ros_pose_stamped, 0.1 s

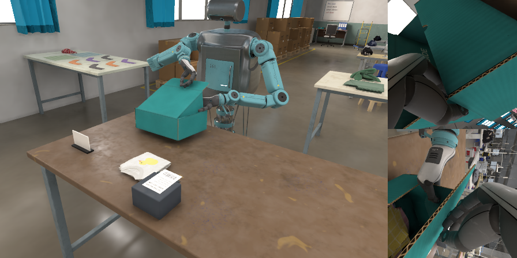R 505 -1 1035, 73 0 -69, 0 100 0, 5, tips 15 36 124, 21 56 125, 4 57 126. L 553 122 941, 99 8 -7, -8 100 0, 0, tips 17 -31 125, 21 -44 124, 5 -47 125. Base. Camera 1583 795 1395, -76 -51 -42, -57 82 3
right_pose: {position: {x: 0.5050, y: -0.0009, z: 1.0351}, orientation: {x: 0.002, y: 0.918, z: 0.001, w: 0.396}}
right_gripper: {position: 0.0052}
right_thumb: {thumb_x: 0.0148, thumb_y: 0.0365, thumb_z: 0.1241}
right_index: {index_x: 0.0205, index_y: 0.0560, index_z: 0.1249}
right_middle: {middle_x: 0.0042, middle_y: 0.0573, middle_z: 0.1257}
left_pose: {position: {x: 0.5533, y: 0.1222, z: 0.9413}, orientation: {x: -0.030, y: 0.729, z: 0.028, w: 0.683}}
left_gripper: {position: 0.0000}
left_thumb: {thumb_x: 0.0170, thumb_y: -0.0314, thumb_z: 0.1245}
left_index: {index_x: 0.0206, index_y: -0.0445, index_z: 0.1236}
left_middle: {middle_x: 0.0045, middle_y: -0.0469, middle_z: 0.1254}
base: {forward: 0.0000, left: 0.0000, turn_left: 0.000}

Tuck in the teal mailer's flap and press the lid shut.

right_pose: {position: {x: 0.5067, y: -0.0009, z: 1.0275}, orientation: {x: 0.001, y: 0.910, z: -0.003, w: 0.415}}
right_gripper: {position: 0.0082}
right_thumb: {thumb_x: 0.0147, thumb_y: 0.0366, thumb_z: 0.1241}
right_index: {index_x: 0.0215, index_y: 0.0632, index_z: 0.1269}
right_middle: {middle_x: 0.0042, middle_y: 0.0574, middle_z: 0.1255}
left_pose: {position: {x: 0.5532, y: 0.1219, z: 0.9427}, orientation: {x: -0.030, y: 0.729, z: 0.028, w: 0.684}}
left_thumb: {thumb_x: 0.0165, thumb_y: -0.0423, thumb_z: 0.1215}
left_index: {index_x: 0.0204, index_y: -0.0385, index_z: 0.1210}
left_middle: {middle_x: 0.0047, middle_y: -0.0441, middle_z: 0.1240}
base: {forward: 0.0001, left: 0.0000, turn_left: 0.000}
